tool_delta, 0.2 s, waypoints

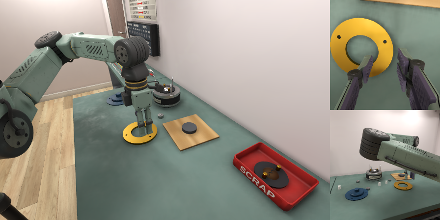R -90 337 429, 0 100 0, 46 0 -89, 41. Base. Camera 403, -2 54 84, 100 4 0

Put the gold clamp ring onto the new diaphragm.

R500501505500500500500 B500500500
